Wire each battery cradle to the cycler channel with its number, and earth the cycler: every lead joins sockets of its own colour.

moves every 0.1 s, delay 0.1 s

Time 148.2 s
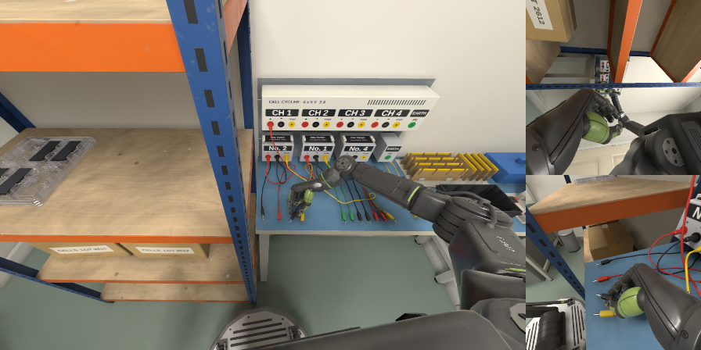C549 R525647340471577442415507552001t515535625i516558627m506543575r490541566l479539560e599587296 L444640236575434504492485401010t515466625i521441626m504441626r487440622l472438609e433609175 E491549

Rt502512496i503485495m500500497r500500498l500500498
Rt503519492i504479491r500500497
Rt502521492m500500497l501500497
R500500499i503480491m500500497r500500497l501501497
Rm500500497r500500497
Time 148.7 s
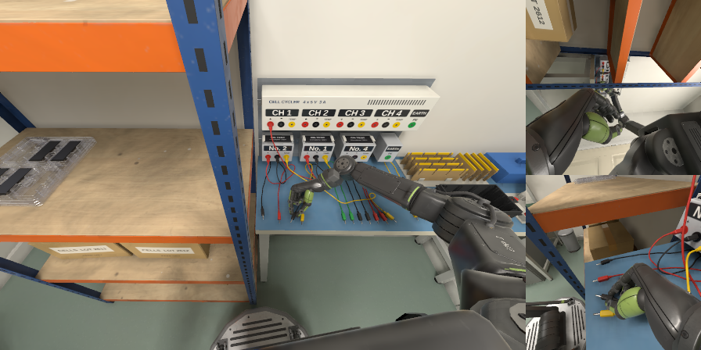C549 R525647340471577442415507552000t515536624i516556626m506543571r490540563l479539557e599587296 L444640235575434504492485401010t515466625i521441626m504441626r487440622l472438609e433609175 E491549

Rt502517494i502483493m500500497l500500498
Rt503510497i498489496m500500497r500500497l500500498
R500499500t503508498i497491497m500500497l500500498
R500492501t504509498m500500497r500501497l500501498
R499482502500503500500t504510497i501489496m500500497l500501498
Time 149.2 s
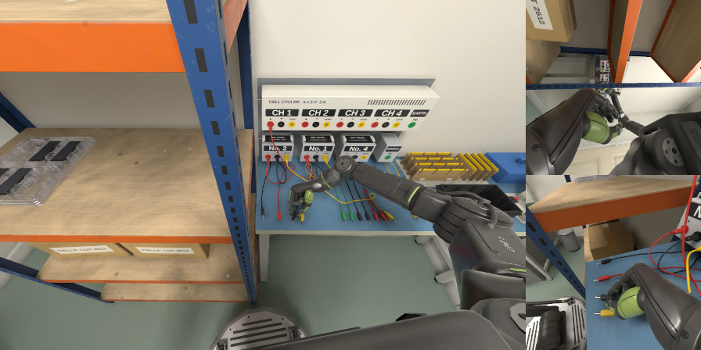C549 R525647339472577442415508552000t514536624i517556626m507544567r490540559l479540554e599587296 L444640235575434504492485401010t515466625i521441626m504441626r487440622l472438609e433609175 E491549

R499474503501516501500t503510497i502490496
R500471504502530501500t502510497m500501498r499501499l500501499
R500473503503533502500t501511497i502489496l500501499e534476475
R499475503504530503500m500501499r500501499
R498478504504528503500t500509497i501490497r500501499
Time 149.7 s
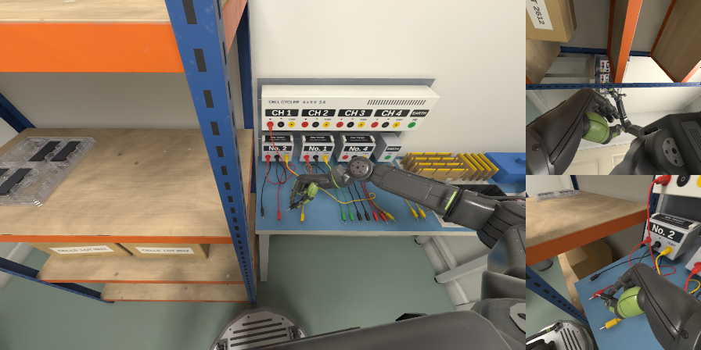C549 R524634342451578461442504581000t516535624i516556626m507545563r490542557l478541551e611579289 L444640236575434504492485401010t515466625i521441626m504441626r487440622l472438609e433609175 E491549

R497480505502525502500t501509497
R496481506500522501500e508491493
R496483506498521500500i502489496e503504493
R496483507497522500500e500513493
R496479511491527500500e494514501
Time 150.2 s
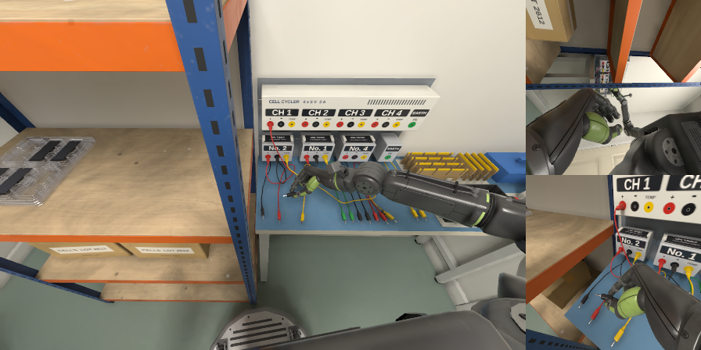C549 R523624345438577486480502598000t515535624i516557626m507545563r490543556l478542551e618573283 L444640235575434504492485401010t515466625i521441626m504441626r487440622l472438609e433609175 E491549

R495474515483534500500
R494473518478537502500t502511497i502488496
R494474518477536505500t502514496i502486495
R495477518476535509500t502516495i502484494
R495479517476534513500t502517494i503482493
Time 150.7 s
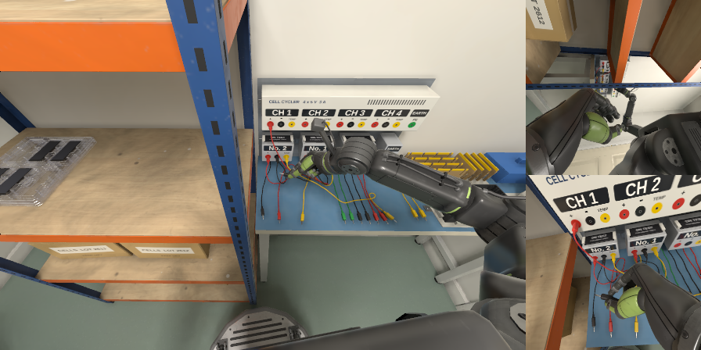C549 R520610354430571501537536586000t515536624i516557626m507545563r490543556l478542551e610579290 L444640235575434504492485401010t515466625i521441626m504441626r487440622l472438609e433609175 E491549

R496481517477533516500t503518493i504480492e482500519
R496482517479532519500t503519492i504479491
R496485517481531522500t503514495i500483493
R496487517484532524500t505514495i497482492
R496489517487532525500t507510497i501487495
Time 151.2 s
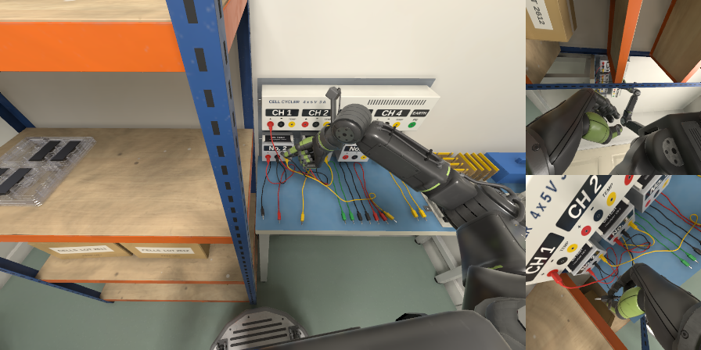C549 R518601362416551520554575539000t512537623i517556626m507545563r490543556l478542551e602581298 L444640235575434504492485401010t515466625i521441626m504441626r487440622l472438609e433609175 E491549

R495490517491532526500t506509498i502490497
R495492518495529523500
R494492520498523519500t502510497i501490497e471538495
R495494522499518514500t501509497e453551495
R499500522499510507500t501511496i502487495e457537499
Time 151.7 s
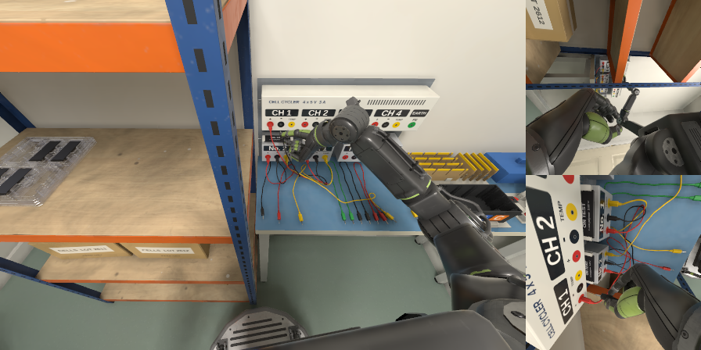C549 R515595375423518561524597502000t517536624i516557626m507545563r490543556l478542551e594592297 L444640235575434504492485401010t515466625i521441626m504441626r487440622l472438609e433609175 E491549

R500501519t501513496i502485495e474515503
R500500510500501500500t501509497i501489496
hold
R501500500i502490496
hold
